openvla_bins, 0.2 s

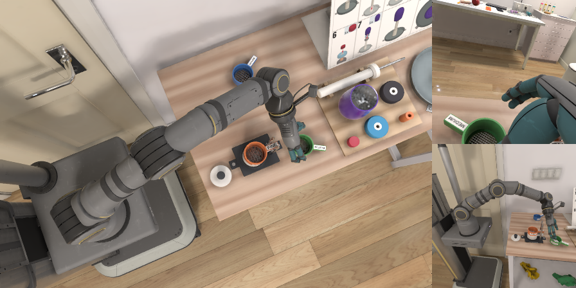R 229 -5 958, 52 18 84, -7 98 -17, 75, tips 13 -5 104, 18 83 105, 3 83 105. Base. Camera 1819, 0 -16 -99

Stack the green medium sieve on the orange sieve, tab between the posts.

128 129 135 128 128 133 238 128 128 128 128 128 128 128 128 128 128 128 128
